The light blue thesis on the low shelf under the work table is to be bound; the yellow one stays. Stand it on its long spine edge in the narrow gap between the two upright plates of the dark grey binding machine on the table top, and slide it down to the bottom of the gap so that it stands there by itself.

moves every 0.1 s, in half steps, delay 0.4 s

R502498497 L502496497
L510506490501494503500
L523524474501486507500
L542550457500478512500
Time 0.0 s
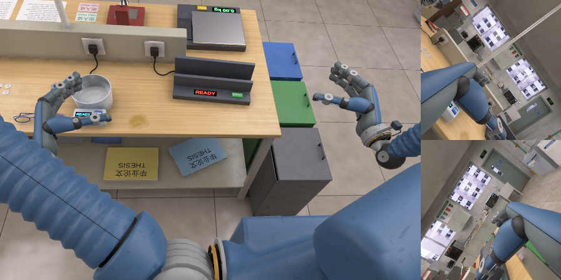C557 R624689437418502558558502581154t526483696i537667699m507668700r478668694e694594363 L423699411577500564564508424154t526517696i537333699m507332700r478331694e409606320

R504496497 L556570444498470515500
L567582441499468518500
R503496499 L574588445496466520500
L575586452495470522500
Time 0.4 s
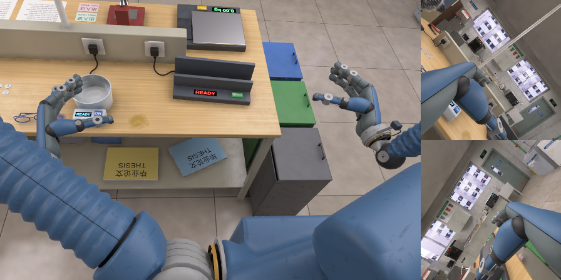C557 R624689437418502558558502581154t526483696i537667699m507668700r478668694e693594364 L425701410573502568567510427154t526517696i537333698m507332700r478331694e408606319

L571580459493474521500e480598496
L565572465493480521500e474600477
L562568470491484520500e487596490
Re495504504 L559562476491486520500e505586519
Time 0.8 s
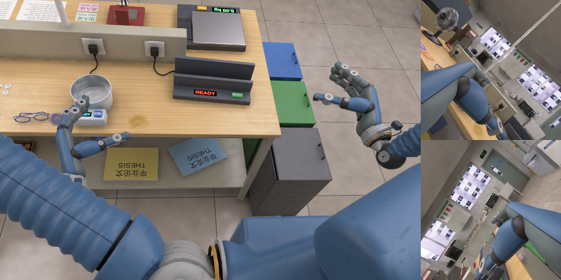C557 R624688437419502558558502581154t526483696i537667699m507668700r478668694e694594363 L435716401556510582580518443154t527517696i537333698m507332700r478331694e404617318

L554552482491490516500e517568532
L543538489493494512500e515550527
L524520493496498507500
L511508497
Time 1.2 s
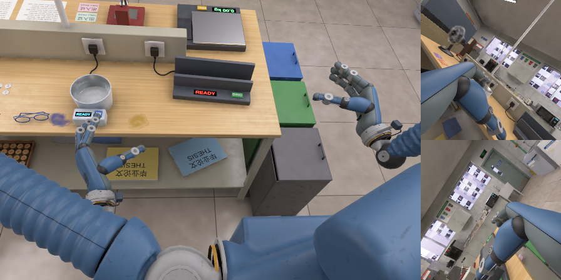C557 R624688437418502558558502582154t526483696i537667699m507668700r478668694e693594363 L445729396540520589586527456154t527517696i537333698m507332700r478331694e400635315

hold
hold
hold
hold
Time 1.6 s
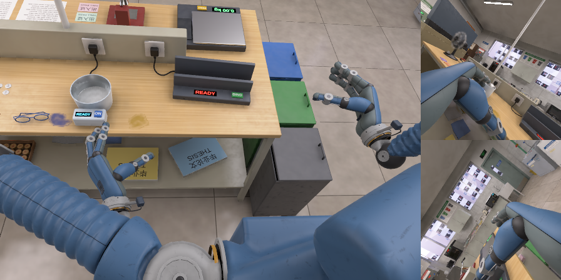C557 R624689437418502558558502582154t526483696i537667699m507668700r478668694e693594363 L450737394533525591586531460154t527517696i537333698m507332700r478331694e403647320

hold
L504494497
L504492497
L504492497
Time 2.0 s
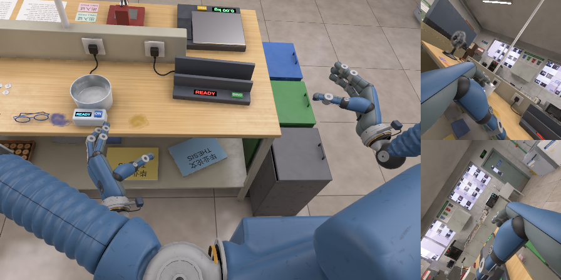C557 R624688437418502558558502581154t526483696i537667699m507668700r478668694e693594363 L451737394534526590586531459154t527517696i537333698m507332700r478331694e403646320

L504492497
hold
hold
hold
R502500497 L501498498
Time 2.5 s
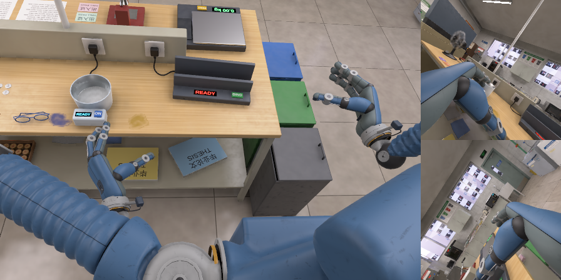C557 R624688437418502558558502581154t526483696i537667699m507668700r478668694e693594363 L451736394534526590586531459154t527517696i537333698m507332700r478331694e403646320

R502504497 L501502498
R502512497e497520505 L501510498e503514504
R503522499e498530503 L503522499e501526503
R503534499e499540502 L504534497e502538501
R503544499e498550503 L504542497e503546504
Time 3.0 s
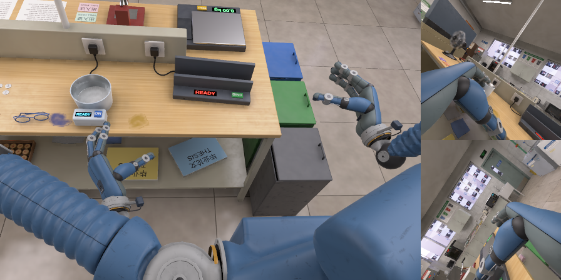C557 R624689437418502558558502581154t526483696i537667699m507668700r478668694e693594363 L451736394534526590586531459154t527517696i537333698m507332700r478331694e403646320

R502552497e496558507 L502550497e505554507
R502558497e497566510 L501558498e506558510
R502552497e496558507 L501552498e505554507
R503546499e498554503 L501546498e502550505
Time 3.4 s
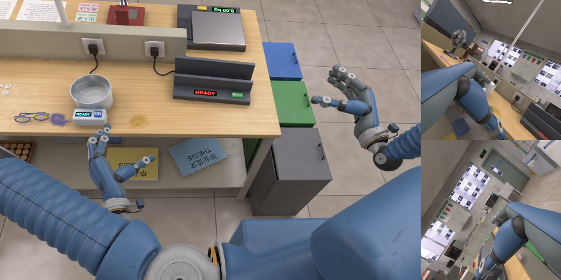C557 R624693437418502558558502581154t526483696i537667699m507668700r478668694e693598364 L451741394534526590586531459154t527517696i537333698m507332700r478331694e403650320

R501544498e496550503 L501542498e501546503
R502546497e496552503 L501546498e503548504
R502546497e496552503 L501546498e503548504
R503548499e496554503 L503548499e503550504
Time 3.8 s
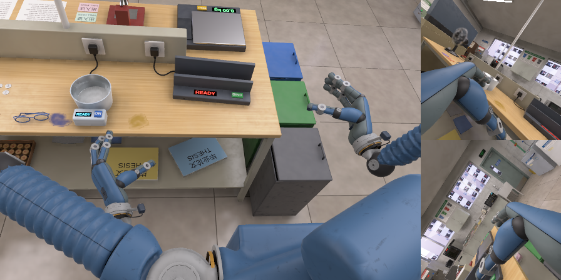C557 R624703437419502558558502581154t526483696i537667699m507668700r478668694e693608365 L451751394534526590586531459154t527517696i537333698m507332700r478331694e403659321

R503548499e496554503 L503544499e501550503
R503550499e498556503 L504548497e503552504
R502546497e496552503 L501544498e501548503
R502548497e496554503 L501548498e503550504
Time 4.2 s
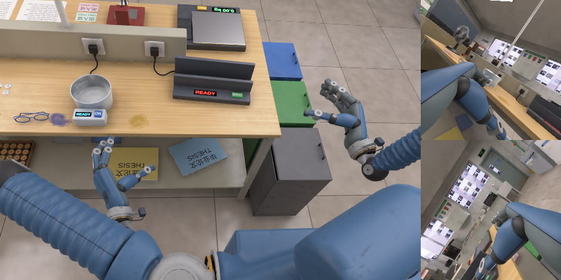C557 R624711437418502558558502581154t526483696i537667699m507668700r478668694e693616365 L451759394534526590586531459154t527517696i537333698m507332700r478331694e403667321

R502546497e497552501 L501546498e501550503
R501550498e498556503 L502550497e503552504
R503546499e498552503 L502544497e501548503
R503546499e496550503 L501544498e503546504
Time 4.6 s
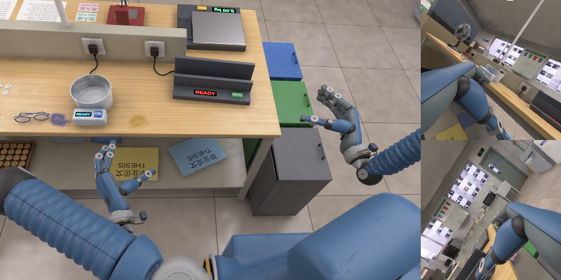C557 R624720437418502558558502582154t526483696i537667699m507668700r478668694e693625365 L451768394534526590586531459154t527517696i537333698m507332700r478331694e403676321

R503546499e496552503 L503544499e501548503
R502546497e496552503 L503546499e501550503
R502546497e496552503 L501544498e501548503
R502546497e496552503 L501544498e501548503
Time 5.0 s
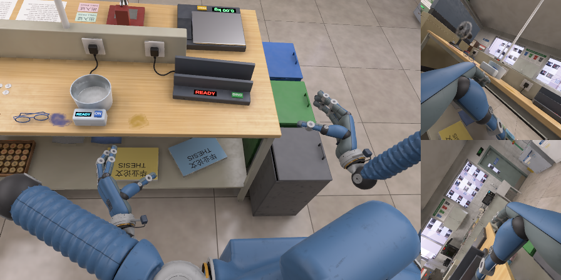C557 R624729437418502558558502581154t526483696i537667699m507668700r478668694e693634365 L451776394534526590586531459154t527517696i537333698m507332700r478331694e403685321

R501548498e496554503 L501546498e503548504
R501548498e499554502 L501546498e501550503
R503548499e499554502 L501548498e503552504
R503548499e499554502 L501548498e501552503
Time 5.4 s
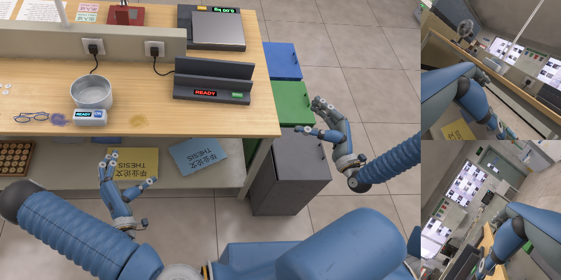C557 R624737437418502558558502582154t526483696i537667699m507668700r478668694e693642365 L451785394534526590586531459154t527517696i537333698m507332700r478331694e403693321

R503548499e496554503 L501548498e503552504
R501548498e496554503 L501548498e503552504
R501548498e496554503 L501546498e501550503
R502544497e497548501 L503542499e500548500
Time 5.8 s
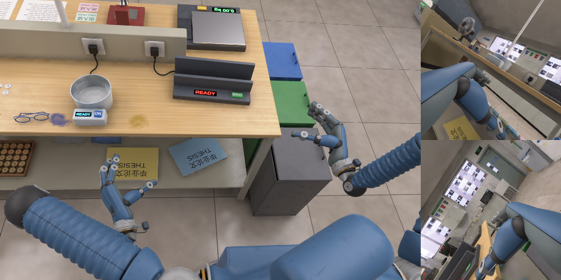C557 R624746437418502558558502581154t526483696i537667699m507668700r478668694e693650364 L451793394534526590586531459154t527517696i537333698m507332700r478331694e403702321

R502536497e497540496 L503534499e497540496
R502524497e497530496 L501524498e497530496
R501512498 L501512498
hold
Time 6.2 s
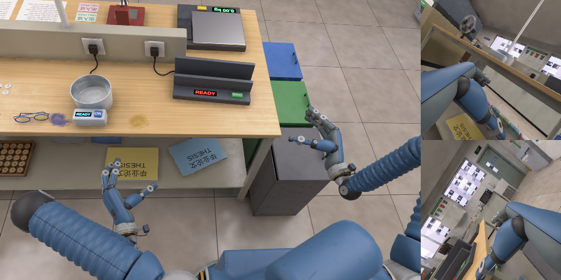C557 R624754437418502558558502582154t526483696i537667699m507668700r478668694e693659364 L451802394534526590586531459154t527517696i537333698m507332700r478331694e403710321

L503498499
hold
hold
hold
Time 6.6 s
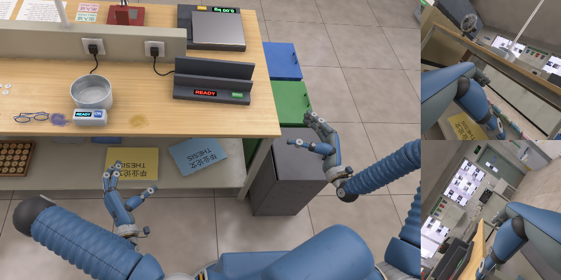C557 R624759437418502558558502581154t526483696i537667699m507668700r478668694e693665363 L451806394534526590586531459154t527517696i537333698m507332700r478331694e402716319

hold
E491490
E471468
E449442
E437429
E445438
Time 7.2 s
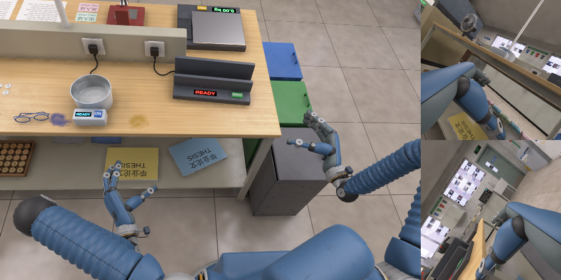C557 R624759437418502558558502582154t526483696i537667699m507668700r478668694e693665364 L451807394534526590586531459154t527517696i537333698m507332700r478331694e403716320

hold
R502498499
hold
hold
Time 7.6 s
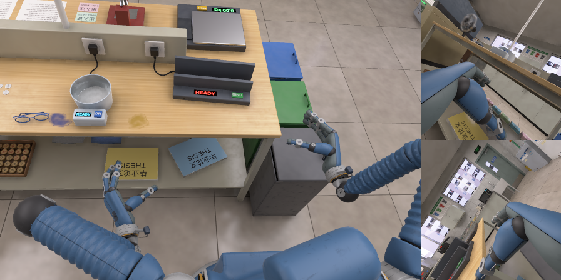C557 R624759437418502558558502581154t526483696i537667699m507668700r478668694e693665364 L451807394534526590586531459154t527517696i537333698m507332700r478331694e403716320

hold
hold
hold
L516512518496500501500
